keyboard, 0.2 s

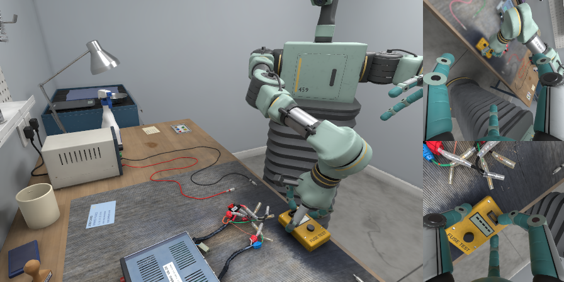R 228 429 489, -14 94 31, 59 -18 79, 56, tips 0 -51 146, 16 8 136, -33 21 142. L 447 167 514, -70 71 -12, -68 -70 -19, 142, tips 0 82 147, 71 -41 147, -71 -41 147. Camera 469, 0 41 91, 100 0 0

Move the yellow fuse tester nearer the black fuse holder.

R> d1 f4 x16 thumb 0 -7 1 index 7 5 4 middle -7 1 3
